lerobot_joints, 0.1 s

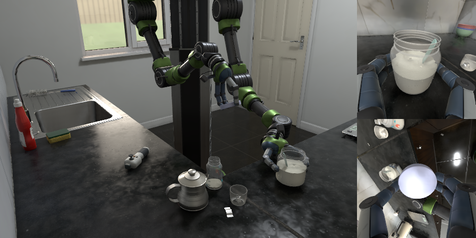R joints -46 29 93 -9 -57 -166, 566 267 210, 30 31 -90, -76 -49 -42, 68, tips 0 -41 145, 12 44 147, -12 43 146. L joints 30 18 62 88 -52 -1, 729 461 58, 94 30 -17, 30 -95 0, 76, tips 0 44 145, 12 -50 147, -12 -49 147. Torso joints 620. Camera 1502 292 516, -91 -22 -36, -22 98 -4
{"right_j1.pos": -46.4, "right_j2.pos": 29.2, "right_j3.pos": 92.9, "right_j4.pos": -9.2, "right_j5.pos": -57.4, "right_j6.pos": -165.8, "right_grip.pos": 54, "right_thumb_x.pos": 0.0, "right_thumb_y.pos": -41.1, "right_thumb_z.pos": 144.9, "right_index_x.pos": 11.5, "right_index_y.pos": 43.9, "right_index_z.pos": 146.7, "right_middle_x.pos": -11.5, "right_middle_y.pos": 43.3, "right_middle_z.pos": 146.4, "left_j1.pos": 30.0, "left_j2.pos": 17.6, "left_j3.pos": 62.1, "left_j4.pos": 88.3, "left_j5.pos": -52.2, "left_j6.pos": -1.1, "left_grip.pos": 60, "left_thumb_x.pos": 0.0, "left_thumb_y.pos": 43.6, "left_thumb_z.pos": 144.9, "left_index_x.pos": 11.5, "left_index_y.pos": -49.7, "left_index_z.pos": 146.9, "left_middle_x.pos": -11.5, "left_middle_y.pos": -49.3, "left_middle_z.pos": 147.0, "t1.pos": 620.0}

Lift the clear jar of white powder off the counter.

{"right_j1.pos": -46.1, "right_j2.pos": 31.9, "right_j3.pos": 92.8, "right_j4.pos": -7.3, "right_j5.pos": -61.7, "right_j6.pos": -166.5, "right_grip.pos": 42, "right_thumb_x.pos": 0.0, "right_thumb_y.pos": -6.5, "right_thumb_z.pos": 135.1, "right_index_x.pos": 11.5, "right_index_y.pos": 14.2, "right_index_z.pos": 140.9, "right_middle_x.pos": -11.5, "right_middle_y.pos": 13.4, "right_middle_z.pos": 140.5, "left_j1.pos": 29.6, "left_j2.pos": 13.4, "left_j3.pos": 69.5, "left_j4.pos": 88.6, "left_j5.pos": -53.0, "left_j6.pos": -3.8, "left_grip.pos": 48, "left_thumb_x.pos": 0.0, "left_thumb_y.pos": 9.2, "left_thumb_z.pos": 137.0, "left_index_x.pos": 11.5, "left_index_y.pos": -19.0, "left_index_z.pos": 143.0, "left_middle_x.pos": -11.5, "left_middle_y.pos": -18.6, "left_middle_z.pos": 143.1, "t1.pos": 620.0}
